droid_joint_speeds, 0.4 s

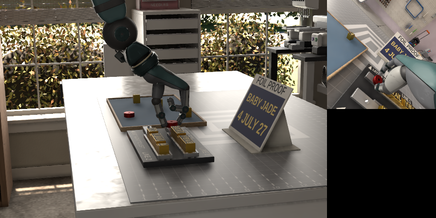R joints 90 74 86 -18 0, 78 -604 49, 0 0 -100, 0 -100 0, 10, tips 10 29 125, 19 64 125, 7 44 70. Torso joints 969. Base. Camera -1124 -363 348, 96 -18 -22, -19 -98 -2

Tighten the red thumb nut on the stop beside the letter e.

[0.00, 0.00, 0.00, 0.00, 0.00, 0.84, -0.006, -0.049, 0.011, -0.009, 0.044, 0.011, 0.000, 0.000, 0.000, 0.000, 0.000, 0.000, 0.000]
